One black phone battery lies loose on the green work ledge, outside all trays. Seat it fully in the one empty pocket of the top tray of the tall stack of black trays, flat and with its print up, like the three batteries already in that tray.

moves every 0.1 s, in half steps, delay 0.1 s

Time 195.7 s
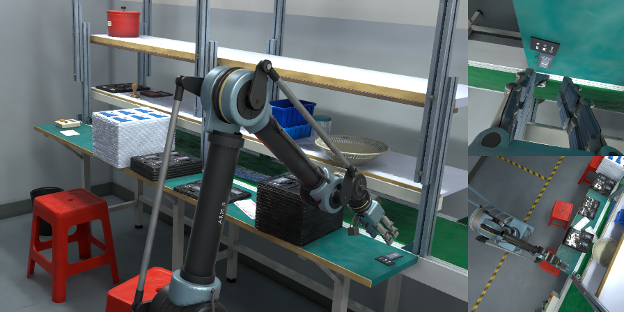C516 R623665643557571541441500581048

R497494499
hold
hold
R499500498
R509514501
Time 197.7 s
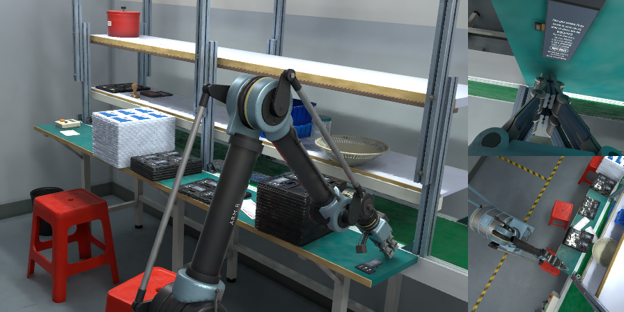C516 R631680647557571541442500581000

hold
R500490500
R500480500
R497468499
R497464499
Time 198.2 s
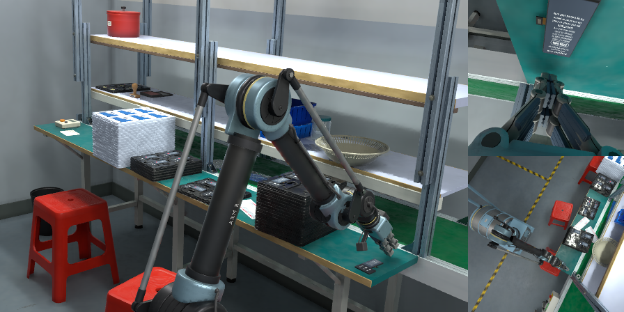C516 R631677647557571541442500581000

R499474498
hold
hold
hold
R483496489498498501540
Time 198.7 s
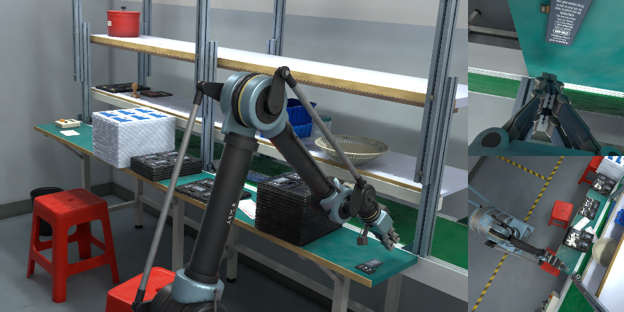C516 R631673647557571541442500581000

R469496477498496501540
R452496464498494501540
R446498459498494501539
R439498453499494503500
R443502456499494503500
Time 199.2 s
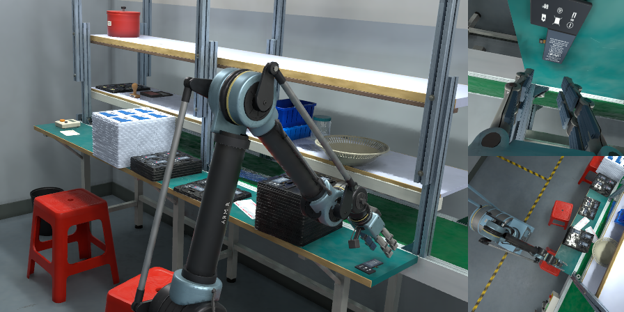C516 R621673640555572542439501579048

R454510465
R469518477
R485522486
R494520494
R497514497
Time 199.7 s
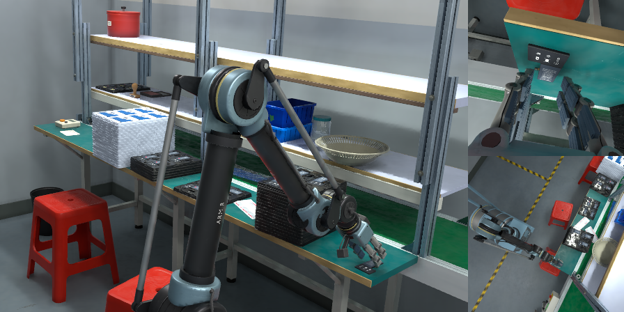C516 R613678633554573543437500578048

R497506499
hold
hold
hold
R500500500
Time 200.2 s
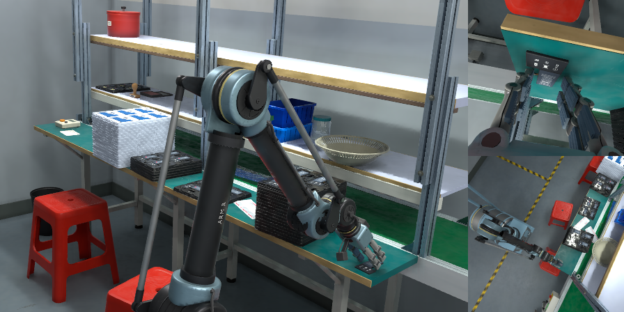C516 R613680633553573543437500578048

R500502500
hold
hold
R499500498500500500490
R499500498500500500490
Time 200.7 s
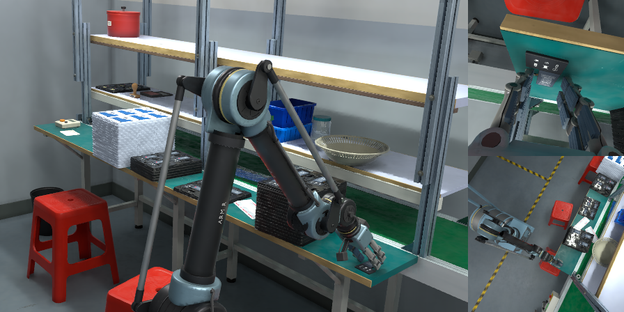C516 R613680633553573543437500578048

R500500500500500500485
R500502500
hold
hold
R500502500500500500495
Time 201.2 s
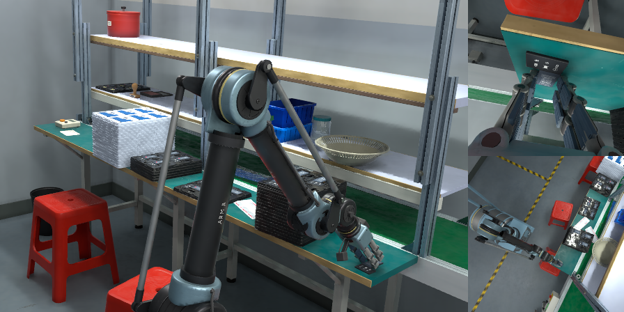C516 R613680633553573543437500578033

hold
hold
R500494500
R500486500
R500472500
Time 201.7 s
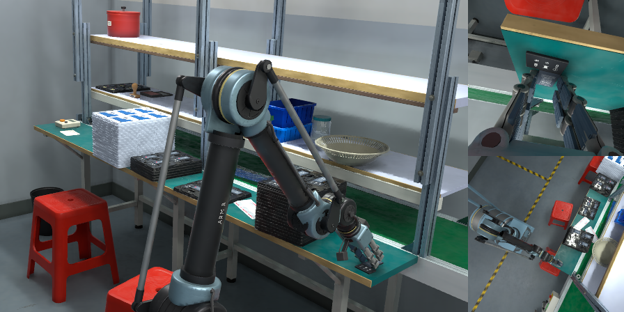C516 R613679633553573543437500578033

R499462498
R499470498
hold
hold
R497496499
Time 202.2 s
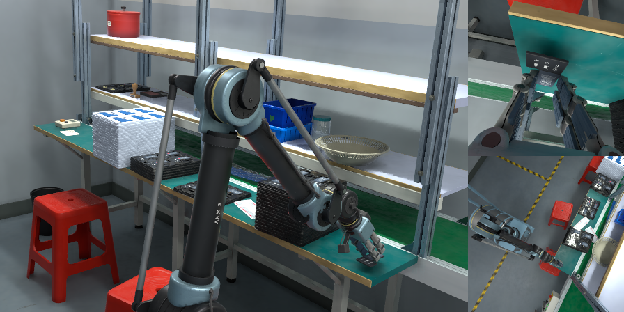C516 R613674633553573543437500578033

R496494501
R488478508500498500500
R475458519
R460432533500496500500
R450416545502494499500
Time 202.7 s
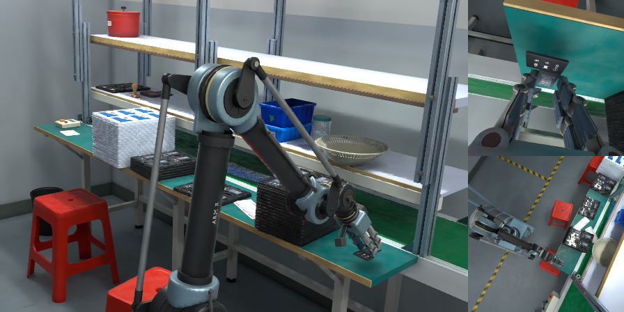C516 R610669636553573543436500577033

R445408551502494499500
R445406551502494499500
R444406551502492499500
R442410552502492499500
R438416559502492499500
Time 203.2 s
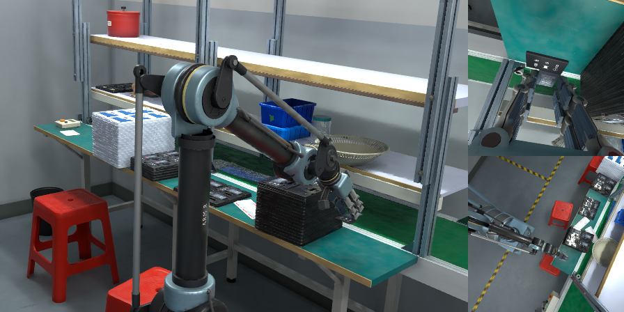C516 R596645649550573546432500574033

R433422563502492499500
R426434568502492499500
R421448572502494499500
R419466577502494499500
R417480579503492501500
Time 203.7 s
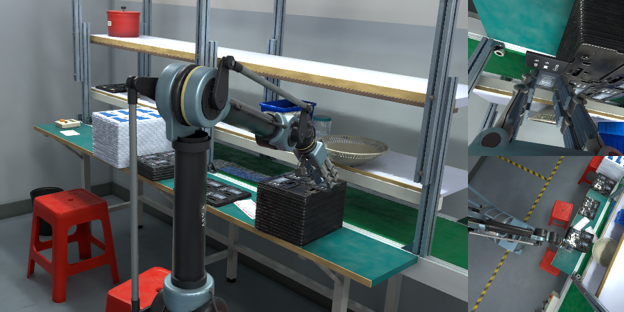C516 R578629665548573548429501570033

R426496568
R442504554501494502500
R460506537
R472506524
R484502510
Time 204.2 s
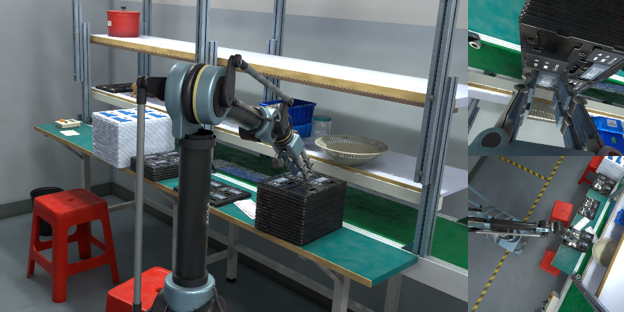C516 R563629680546573551426500567033

hold
hold
hold
R501508502
R501520504499500498500
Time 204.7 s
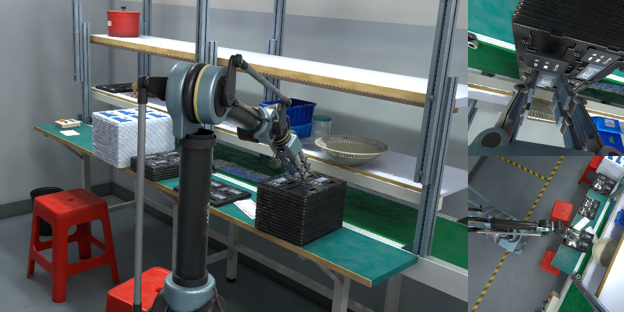C516 R562629681545573551426500567033

R502528506
R499526503
R499522503
R498518501
R499512498
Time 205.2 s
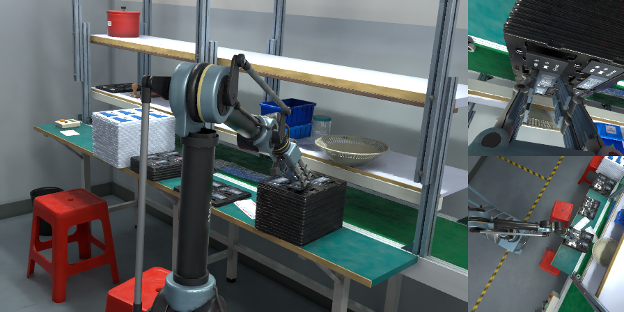C516 R562636682546573551425500567033

R499506498
hold
R497498499
hold
hold
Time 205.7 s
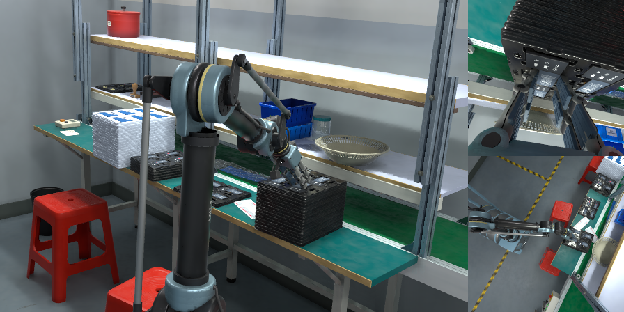C516 R562638682546573551425500567033

R497498499502500499510
R497498499502500499508
hold
hold
R499494498
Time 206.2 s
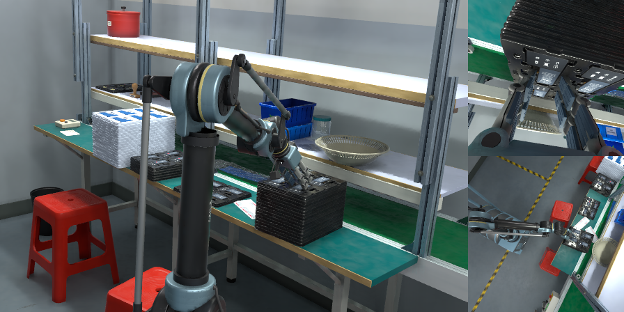C516 R562638682546572551425500567041

R499488498
R497476499
R494458496
R488440489
R478428478
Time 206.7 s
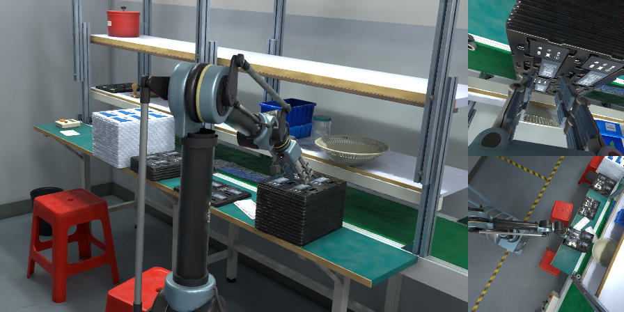C516 R562632681546573551425500567041

R470422468500500500540
R463422460
R462426458
R467438465
R476454474
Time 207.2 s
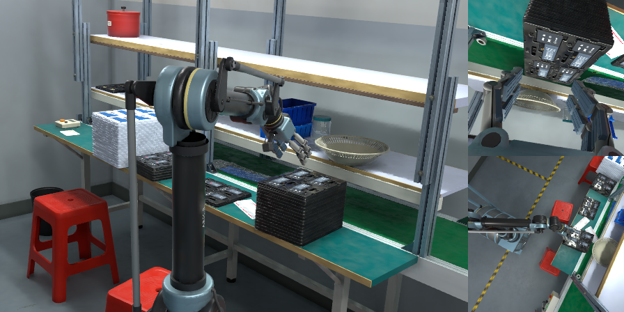C516 R554613673546573551425500567081

R487476487
R494490496
hold
hold
hold
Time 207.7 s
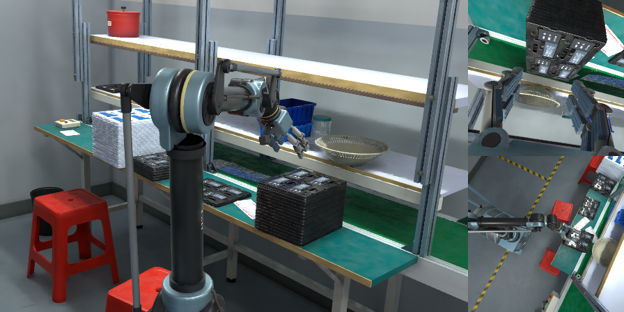C516 R552609670546573551425500567081

hold
R495498498
hold
hold
hold
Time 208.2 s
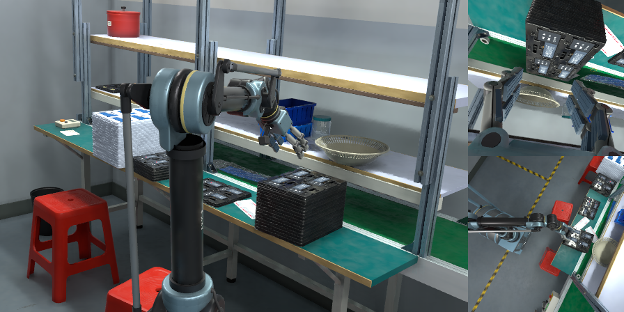C516 R552609670546573551425500567081

hold
hold
hold
hold
hold
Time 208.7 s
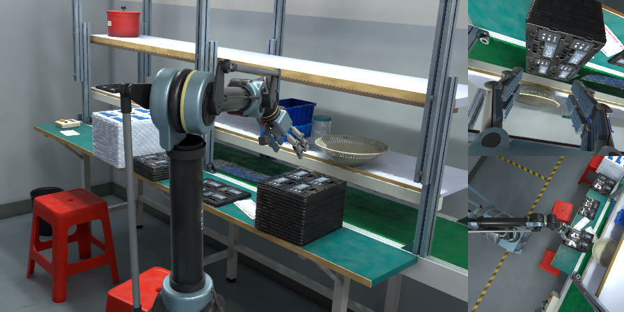C516 R552609670546573551425500567081

hold
hold
hold
hold
hold
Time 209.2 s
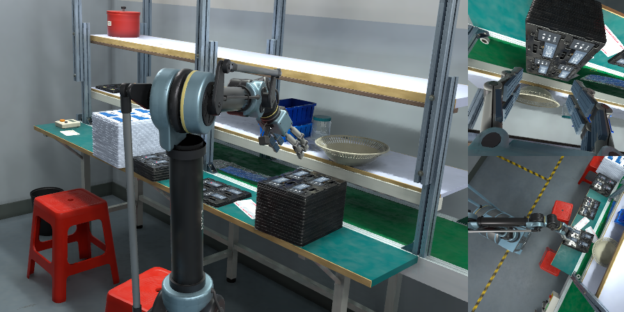C516 R552609670546573551425500567081

hold
hold
hold
hold
hold
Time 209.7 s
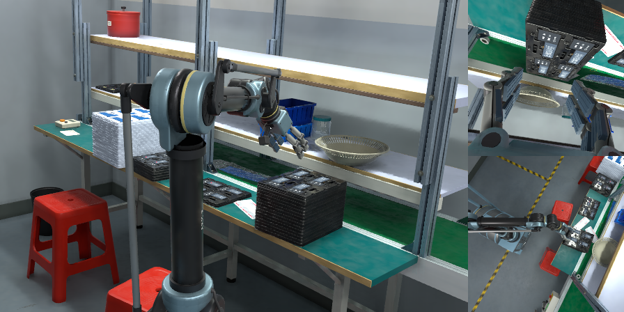C516 R552609670546573551425500567081

done
